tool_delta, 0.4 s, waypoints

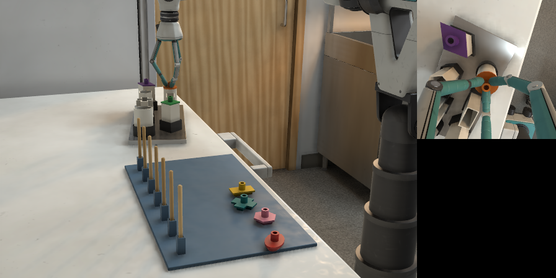R -126 447 1778, -1 100 -1, 100 1 -1, 11, tips 0 -11 199, 10 6 199, -12 6 199. Base. Camera 1425, 0 34 94, 100 0 0

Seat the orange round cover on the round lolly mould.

R500500502500500500505t500497500i503501500m497502500 B500500500
